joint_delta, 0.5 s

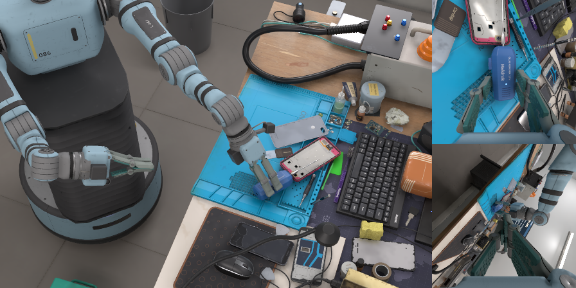R joints 63 -11 61 60 -86 7, 564 84 137, 19 94 -29, -45 35 82, 0. L joints 82 10 28 -10 -80 -90, 665 360 37, 45 26 -85, 86 10 49, 47. Torso joints 79. Camera 1460 -98 1429, -55 23 -80, 39 92 -1

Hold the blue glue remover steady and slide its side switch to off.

L504493544509384490490
